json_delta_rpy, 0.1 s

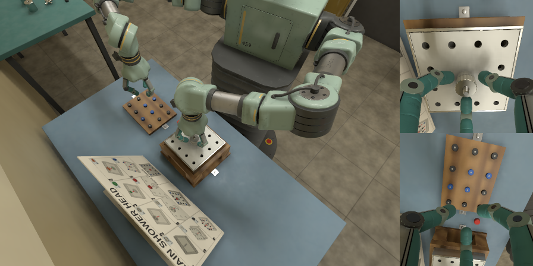R 402 -308 171, 0 0 -100, -82 57 0, 35, tips 0 -26 147, 22 13 147, -22 12 147. L 455 -50 130, 0 0 -100, -97 -23 0, 40, tips 0 28 147, 24 -14 147, -25 -14 147. Base. Camera 744 160 818, -40 -26 -88, -52 85 -1

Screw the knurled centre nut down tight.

{"right": {"grip": 0.25}, "left": {"position": {"x": -0.3, "y": -0.1, "z": -0.1}, "rotation": {"roll": -0.1, "pitch": 0.1, "yaw": 12.3}, "grip": 0.29}}
